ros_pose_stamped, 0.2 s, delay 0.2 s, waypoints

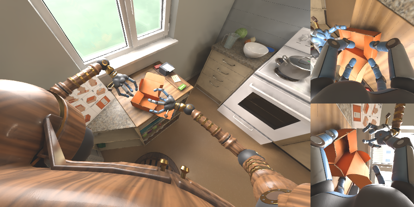R 560 177 132, 11 99 -10, 71 0 70, 150, tips 0 -100 178, 72 0 179, 0 69 179, -106 5 177. L 561 369 146, -7 -61 -79, -65 62 -43, 67, tips 0 43 179, 43 0 179, 0 -43 179, -44 0 179. Base. Camera 102 23 816, 52 16 -84, 30 -96 0
right_pose: {position: {x: 0.5604, y: 0.1768, z: 0.1318}, orientation: {x: -0.320, y: -0.670, z: -0.632, w: 0.223}}
right_gripper: {position: 0.1501}
right_thumb: {thumb_x: 0.0000, thumb_y: -0.1005, thumb_z: 0.1776}
right_index: {index_x: 0.0719, index_y: -0.0003, index_z: 0.1788}
right_middle: {middle_x: 0.0000, middle_y: 0.0692, middle_z: 0.1788}
right_ring: {ring_x: -0.1060, ring_y: 0.0052, ring_z: 0.1769}
left_pose: {position: {x: 0.5610, y: 0.3688, z: 0.1462}, orientation: {x: 0.320, y: -0.890, z: 0.292, w: 0.143}}
left_gripper: {position: 0.0673}
left_thumb: {thumb_x: 0.0000, thumb_y: 0.0435, thumb_z: 0.1789}
left_index: {index_x: 0.0434, index_y: 0.0003, index_z: 0.1787}
left_middle: {middle_x: -0.0002, middle_y: -0.0435, middle_z: 0.1790}
left_ring: {ring_x: -0.0437, ring_y: -0.0005, ring_z: 0.1791}
base: {forward: 0.0000, left: 0.0000, turn_left: 0.000}

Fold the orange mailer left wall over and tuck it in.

right_pose: {position: {x: 0.5604, y: 0.1762, z: 0.1318}, orientation: {x: -0.317, y: -0.666, z: -0.636, w: 0.226}}
right_gripper: {position: 0.1351}
right_thumb: {thumb_x: 0.0000, thumb_y: -0.0959, thumb_z: 0.1794}
right_index: {index_x: 0.0723, index_y: -0.0003, index_z: 0.1788}
right_middle: {middle_x: 0.0005, middle_y: 0.0685, middle_z: 0.1787}
right_ring: {ring_x: -0.0980, ring_y: 0.0007, ring_z: 0.1792}
left_pose: {position: {x: 0.5784, y: 0.3643, z: 0.1131}, orientation: {x: 0.316, y: -0.905, z: 0.259, w: 0.122}}
left_gripper: {position: 0.0677}
left_thumb: {thumb_x: 0.0000, thumb_y: 0.0435, thumb_z: 0.1796}
left_index: {index_x: 0.0440, index_y: 0.0003, index_z: 0.1794}
left_middle: {middle_x: -0.0002, middle_y: -0.0439, middle_z: 0.1792}
left_ring: {ring_x: -0.0441, ring_y: -0.0004, ring_z: 0.1792}
base: {forward: -0.0001, left: -0.0001, turn_left: -0.001}
